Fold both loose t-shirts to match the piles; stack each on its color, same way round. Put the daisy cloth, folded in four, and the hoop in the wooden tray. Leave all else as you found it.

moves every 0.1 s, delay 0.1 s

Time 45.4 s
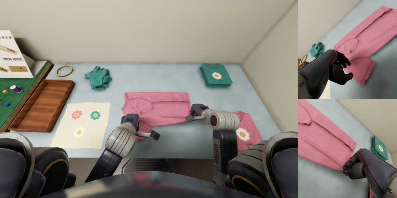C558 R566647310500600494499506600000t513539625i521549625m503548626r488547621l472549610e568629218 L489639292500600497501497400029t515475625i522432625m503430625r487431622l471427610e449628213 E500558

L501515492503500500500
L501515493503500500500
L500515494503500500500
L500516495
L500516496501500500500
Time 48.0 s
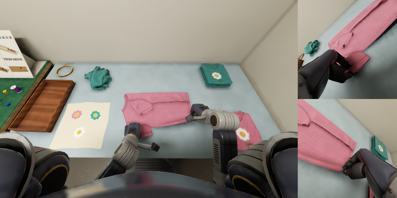C558 R566647310500600494499506600000t513539625i521549625m503548626r488547621l472549610e568629218 L490657289500600503501503400006t515467625i521447626m504444626r487447622l472443609e443618199 E500558

Lt500493500m500506500r500505500l500505500
Lt500498500m500506500l500505500
L499504500t500499499m500506500l500504500
Lt502483495i499507498m500503498
Lt503471489i498513495m501505496
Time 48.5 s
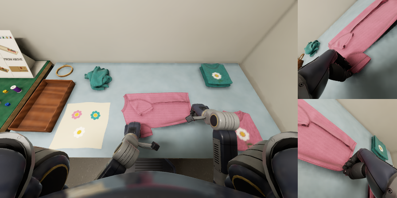C558 R566647310500600494499506600000t513539625i521549625m503548626r488547621l472549610e568629218 L490656290500600503501503400000t515466625i521451625m504451626r487453622l472451609e443619200 E500558

Lt505463483i498518492m501507495
hold
Lt505465483
Li499519491
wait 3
L500498500
L500493500499500500500
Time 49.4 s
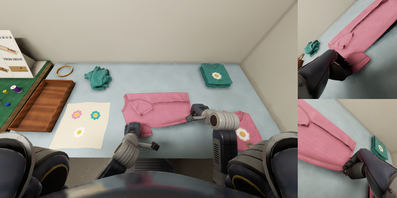C558 R566647310500600494499506600000t513539625i521549625m503548626r488547621l472549610e568629218 L490657290500600503501503400000t514462625i521449626m504450625r487453622l472451609e443619200 E500558

L500489502498500500500
L500487502498500500500
L499486503498500500500
L499485504497500500500
L500484505497500500500
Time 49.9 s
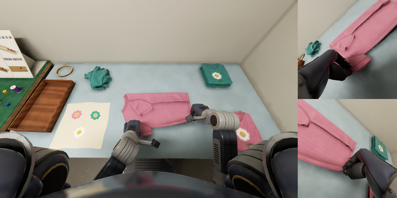C558 R566647310500600494499506600000t513539625i521549625m503548626r488547621l472549610e568629218 L490651291500600500501500400000t514462625i521449626m504450626r487453622l472451609e445622203 E500558

L500483507497500500500
L500483509497500500500
L500484511497500500500
L500485512497500500500
L499487512497500500500
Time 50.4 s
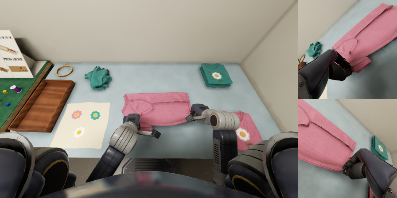C558 R566647310500600494499506600000t513539625i521549625m503548626r488547621l472549610e568629218 L490642295500600495501495400000t514462625i521449626m504450626r487453622l472451609e449630218 E500558

L499492507
L500497502499501500500
hold
hold
hold
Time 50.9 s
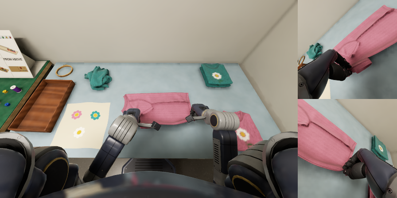C558 R566647310500600494499506600000t513539625i521549625m503548626r488547621l472549610e568629218 L490638298500600492500492400000t514462625i521449626m504450626r487453622l472451609e450633229 E500558

hold
L499500499
L499500498
hold
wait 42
R500497502499500499500 L499495504499500500500
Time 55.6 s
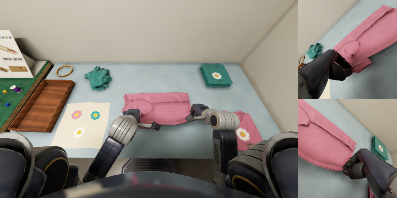C558 R566647310500600494499506600000t513539625i521549625m503548626r488547621l472549610e568629218 L490639298500600492500492400000t514462625i521449626m504449626r487453622l472451609e450633229 E500558

R500495504497500499500 L500491510498500500500
R500494507496500500500 L500489516496500500500
R499495508496500500500 L500489518496500500500
R499496507497500500500 L499491515497500500500
R500496504498500500500 L499494510497500500500
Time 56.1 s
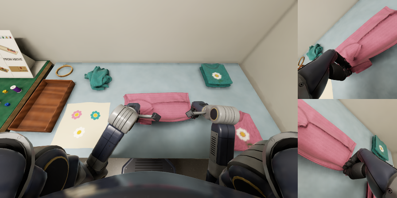C558 R566645312500599489499511599000t513539625i521549625m503548626r488547621l472549610e564632227 L490634304500599487500487401000t514461625i521449626m504449626r487453622l472451609e449635247 E500558

R500497502498500500500 L499494508
R500497503498500500500 L500494509499499500500e510499510
R500497504498500500500 L500496509498499500500e520500501
R500498504498500500500 L500497509e523500499
R500499504498500500500 L499497511498500500500e525500499
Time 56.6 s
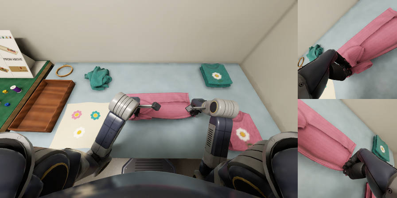C558 R566644315500599485499515599000t513539625i521549625m503548626r488547621l472549610e559634235 L490632309500599483501483401000t514461625i521449626m504449626r487453622l472451609e453634256 E500558

R500498504498500499500 L499497511498500500500e526498500
R499498505497500500500 L500497511498500500500e526497501
R499498505497500500500 L499498513497500500500e526496504
R500498508496500500500 L499499519496500500500e526493510
R500499511494500500500 L500499524495500500500e524491517
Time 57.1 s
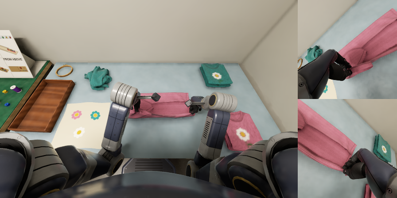C558 R566643317500598480499520598000t513539625i521549625m503548626r488547621l472549610e555635244 L490630316500598478500478402000t514461625i521449626m504450626r487453622l472451609e466633257 E500558

R499500512494500500500 L499501526495500500500e519490521
R499501511494500499500 L499504526495500500500
R500502510494500499500e487495524 L499506525495500500500
R500503510494500500500 L499507523494500500500
R499505509493500500500 L499509522494499500500
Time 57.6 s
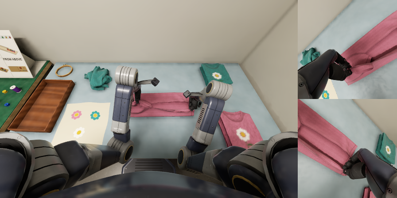C558 R566644323501595469499531595000t513539625i521549625m503548626r488547621l472549610e548633258 L490632329500595468500468405000t514461625i521449626m504450625r487453622l472451609e476627267 E500558

R500506509493500500500 L500512521494499500500
R499506508494500500500 L500514519494500500500
R499507507494500500500 L500515517494500500500
R500507506494500499500 L499516514495500500500
R500507505494500499500 L499516511495500499500
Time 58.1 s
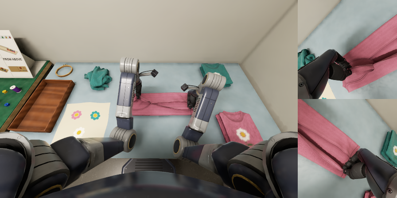C558 R566647328500590457499543590000t513540625i521549625m503548626r488547621l472549610e545630267 L490639340500590456501456410000t514461625i521449626m504450625r487453622l472451609e479623276 E500558

R499508504494500500500 L499516509494500499500
R499508503494500500500 L500516507494500500500
R500507502494500500500 L500515505495500500500
R500506501495500500500 L500513503496500500500
R500505500496500500500 L499511501497500500500
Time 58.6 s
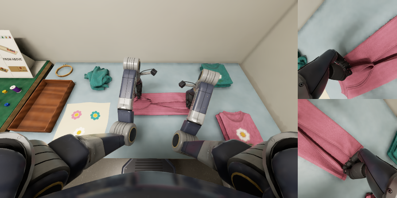C558 R566651330500584446499554584000t513540625i521549625m503548626r488547621l472549610e544628272 L490647345500584446500446416000t514461625i521449626m504450625r487453622l472451609e479620280 E500558

R499504499497500500500 L499508500498500500500
hold
hold
R500499499
hold
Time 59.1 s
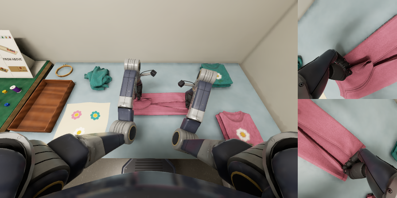C558 R566653330500582443499557582000t513540624i521549625m503548626r488547621l472549610e544628273 L490651345500582443500443418000t514461625i521449626m504450625r487453622l472451609e478620281 E500558

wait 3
L500500499499500500500
hold
hold
L499499499
hold
hold
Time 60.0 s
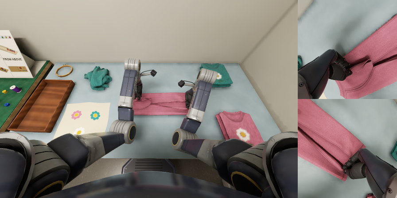C558 R566653330500582443499557582000t513540624i521549625m503548626r488547621l472549610e544628273 L490651345500582442500442418000t514461625i521449626m504450625r487453622l472451609e478620282 E500558

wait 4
R499498497 L500496497
R499496496 L500493494
R500496494 L500492491
R500496493 L499493489
R500497493 L499495488
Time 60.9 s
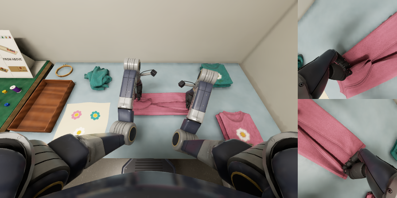C558 R566652328500582443499557582000t513540624i521549625m503548626r488547621l472549610e544628273 L490648343500582443500443418000t514461625i521449626m504450625r487453622l472451609e479620281 E500558

R500498493 L500498487
R500500493 L500502489
R499502494 L500506492
R499503498 L500507497
R500503500 L499507500
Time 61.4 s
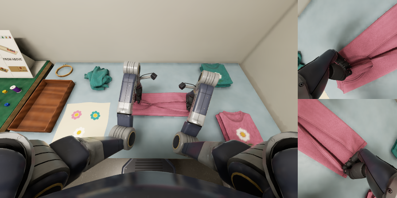C558 R566652325500582443499557582000t513540624i521549625m503548626r488547621l472549610e545629270 L490649338500582442500442418000t514461625i521449626m504450625r487453622l472451609e478623277 E500558

L499504501
hold
hold
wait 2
R499500500
hold
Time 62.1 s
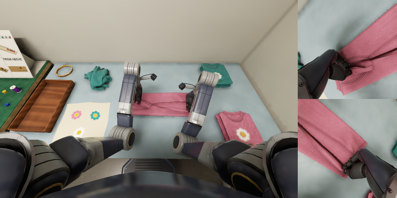C558 R566653326500582443499557582000t513540624i521549625m503548626r488547621l472549610e545629270 L490651338500582442500442418000t514461625i521449626m504450625r487453622l472451609e477623276 E500558

L500500499
hold
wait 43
L499496498502500500500
L499491496503500500500
L500488494504500500500
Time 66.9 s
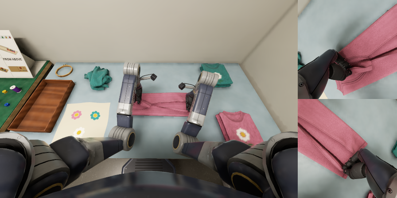C558 R566653326500582443499557582000t513541624i521549625m503548626r488547621l472549610e545629270 L490650338500583444500444417000t514462625i521449626m504450625r487453622l472451609e477623276 E500558

L500485493505500500500
L500483491506500500500
R500499499 L500483489506500500500
L500482486507500500500
L500482482508500500500
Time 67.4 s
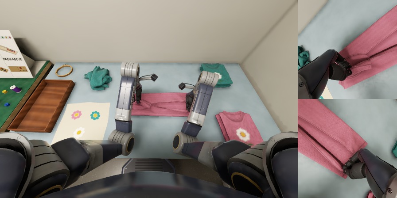C558 R566653326500582443499557582000t513541624i521549625m503548626r488547621l472549610e545629270 L490642334500588453500453412000t514461625i521449626m504450625r487453622l472451609e477625272 E500558

L499484476508500500500
L499485471507500500500e496508478
L500486467507500500500e504506473
L500488467507500500500e506505469
L499492473507500500500e499505474
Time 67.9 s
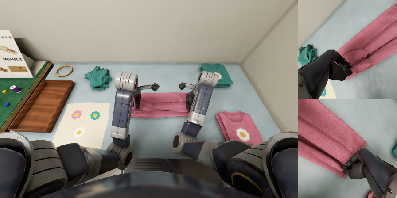C558 R566653326500582443499557582000t513541624i521549625m503548626r488547621l472549610e545629270 L490634320500594467500467406000t514461625i521449626m504450625r487453622l472451609e475629261 E500558

L499495482505500500500e494504483
L499498496499500500500e510497497
L500501508493500500500e531488507
L501504517489500500500e536483517
L501506523489500500500e528483524
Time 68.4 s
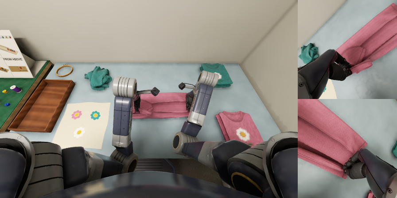C558 R566653326500582443499557582000t513541624i521549625m503548626r488547621l472549610e545629270 L490633317501594466501466406000t514461625i521449626m504450625r487453622l472451609e480629254 E500558

L499506526490500500500
L499507525490500500500
L499507522491500500500
L499508519491500500500
L499510516491500500500
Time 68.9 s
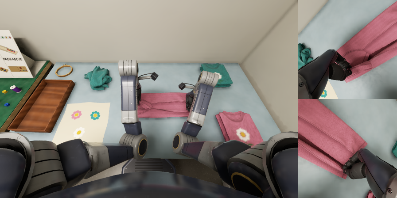C558 R566653326500582443499557582000t513541624i521549625m503548626r488547621l472549610e545629270 L490636329501585448500448415000t514461625i521449626m504450625r487453622l472451609e490620268 E500558

L500512515491500500500
L500514513491500500500
L499515512491500500500
L499514510492500500500
L500513508493500500500
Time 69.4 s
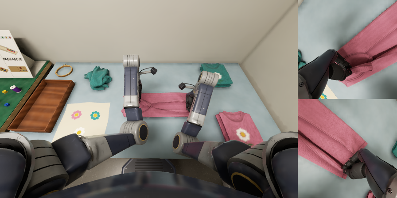C558 R566653326500582443499557582000t513541624i521549625m503548626r488547621l472549610e545629270 L490643337500574433500433426000t514461625i521449626m504450625r487453622l472451609e491614279 E500558

L500512507495500500500
L499511506496500500500
L499510503496500500500
L500508502497500500500
L500504501
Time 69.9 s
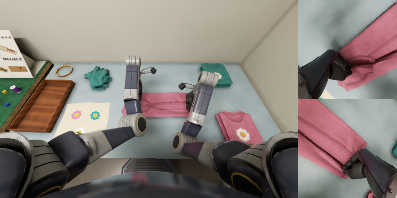C558 R566653326500582443499557582000t513541624i521549625m503548626r488547621l472549610e545629270 L490649340500567426500426433000t514461625i521449626m504450625r487453622l472451609e489611285 E500558

hold
hold
hold
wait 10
R499499499502500500500t506530485i498484492m502492495r500502501l500501500 L499499499503500500500t504469485i498517492m500507496r500498500l500498500
R499499499505500500500t504513493i500500499m501504498r499511501l499507501 L500499498507500500500t502486494i499502499m500496499r499489501l498492501
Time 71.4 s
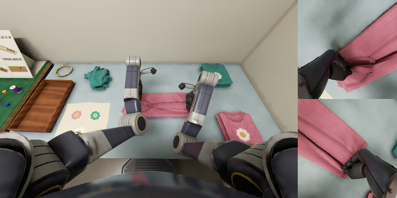C558 R566653326500582443499557582000t513541624i521549625m503548626r488547621l472549610e545629270 L490650340500567426500426433000t514461625i521449626m504450625r487453622l472451609e489610286 E500558

R500499498508500500500t502490499i500514501m500515499r499524502l499519501 L501499497510500500500t501508499i500486500m500482501r500480501l498482501
R500498498510500500500t502480500i499521500m500518500r500522500l500520500 L501499497513500500500t501518500i500482500m500479501r500479501l500481500
R500499498511500500500t501477501i499519499m500519500r501513499l501517499 L500499497515500500500t501522501i500483499m500484500r501489499l502485499e502513477
R499499498512500500500t500487501m501511500r501505499 L501499497516500500500t500513500m500493499r501493499l502492499
R500499499512500500500t500497501i500504500r500502499l501504499 L501499497516500500500t500504500l501495500
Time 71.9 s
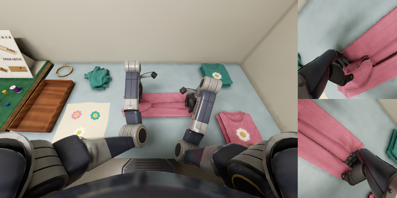C558 R566653326500590457499543590034t515522624i521571625m504570625r488572622l472572610e546632263 L490650340500582443500443418034t515478624i521430626m504428625r487431622l472429609e490616277 E500558

R500499499512501500500 L501499497516500500500i500499500
R499499498513501500500t500501500i500499500 L500499496516500500500t500499500
R499499498513500500500 L501499496516500500500t500499500m500501500
R500500498512500500500 L501499497516500499500
R500500499511500500500 L501500497514500499500
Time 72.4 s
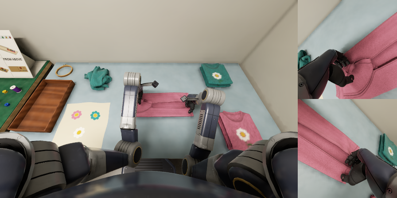C558 R566653327500598480499520598036t515521624i521572625m504573625r487573621l473575609e552635248 L491650340500596471500471404036t515479624i521427625m504428625r488427622l472425609e485625262 E500558

R499500499508500500500 L500500497511500500500
R499499499506500500500 L500500498508500500500
L500500499504500500500
hold
hold
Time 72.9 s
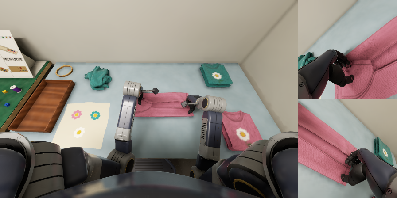C558 R566653327500600491499509600036t515521624i521572625m504573625r487573621l473575609e558635238 L491651340500599486500486401036t515479624i521427625m504428625r488427622l472425609e477630253 E500558

R500498499501498500500t500499500i500501500r500501500l500501500 L500500502502500500500t500501500i500499500m500499500r500499500l500499500
R501496498501497500500 L500501505504501500500
R502495498501496500500 L500501508505502499500
R502494499501495501500 L499501510505502499500
R502493499502493501500 L499501512507503500500
R502492498502492500500 L500501513508503500500
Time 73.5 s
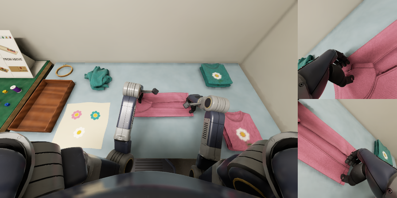C558 R566651327500600493493507599038t515520624i521573625m504573625r487574621l473575609e557635239 L492651344500600492498492400038t515480624i521427625m504427625r488427622l472425609e476631253 E500558

R502491498502492500500 L501500512509503499500
R503490498502491500500 L502499510510504499500
R503491497503490500500 L502497508506508500500
R503492497503489501500 L505494507502511500500
R503494498502488501500 L508490506499512500500
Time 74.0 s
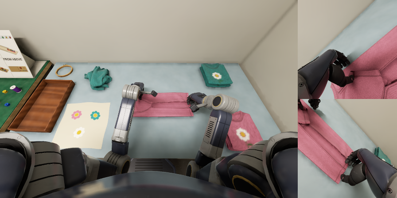C558 R568646327501600497477503597038t515520624i521573625m504573625r487574621l473575609e555635242 L492651351501600507489507401038t515480624i521427625m504427625r488427622l472425609e473632252 E500558

R503496498502487500500 L512486505498513501500
R502497497501487500500 L514482505498514501500
R502498496500487500500 L516480504497514501500e520488520
R502498496500487500500 L518482502497514501500e519488519
R502498497500487500500 L519486501498515500500e514489517
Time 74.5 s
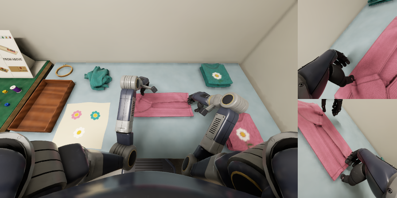C558 R570645326500600500454500589038t515520624i521573625m504573625r487574621l473575609e553635249 L499644354500600503465503406038t515480624i521427625m504427625r488427622l472425609e481628261 E500558

R503499497500488500500 L519493500498515500500
R502499496500488500500 L519497500499514500500
R502498495500487500500 L522499498500514500500
R502498496499487500500e496496520 L524499497500514500500
R502499496499487500500 L526499496500514500500
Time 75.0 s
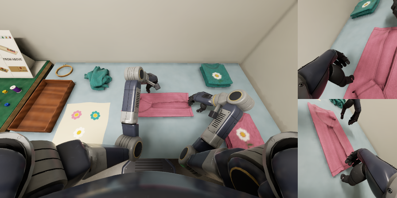C558 R571644324500600500434500575038t515520624i521573625m504573625r487574621l473575609e551634257 L510640355500600500440500420038t515480624i521427625m504427625r488427622l472425609e485623267 E500558

R501499497500487500500e506498511 L527499496500514500500
R501498497500488500500e518502500 L526500496500513500500
R501499497500490500500e526503494 L525499496500512499500
R500500496500492500500e522502492 L519499497500509499500
Re511501496 L509499498
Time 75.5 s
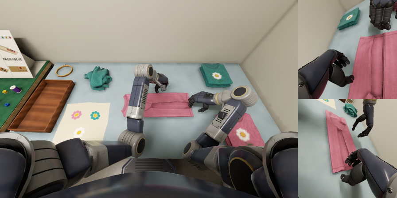C558 R572644323500600500419500558038t515520624i521573625m504573625r487574621l473575609e557633260 L525640353499600500422499437038t515480624i521427625m504427625r488427622l472425609e489620271 E500558

hold
hold
hold
hold
R500499499500495500500e512499498 L512499498500506500500
